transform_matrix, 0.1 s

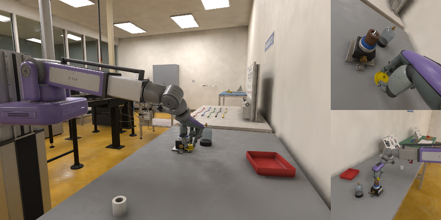R 689 -79 61, -1 1 -100, 71 70 0, 19, tips 16 30 122, 24 64 123, 5 64 122, -8 29 64, -17 31 56. Base. Camera 642 -842 312, -7 99 -14, 100 7 -1
matrix: -0.704 0.711 -0.006 0.689 0.711 0.704 0.006 -0.079 0.009 -0.001 -1.000 0.061; gripper: 0.019; thumb: 0.016 0.030 0.122; index: 0.024 0.064 0.123; middle: 0.005 0.064 0.122; ring: -0.008 0.029 0.064; little: -0.017 0.031 0.056
base: 0.000 0.000 0.000

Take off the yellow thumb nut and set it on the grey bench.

matrix: -0.591 0.807 0.002 0.690 0.807 0.591 -0.003 -0.083 -0.003 0.000 -1.000 0.043; gripper: 0.004; thumb: 0.018 0.050 0.115; index: 0.022 0.052 0.120; middle: 0.006 0.056 0.119; ring: -0.009 0.029 0.062; little: -0.017 0.031 0.057
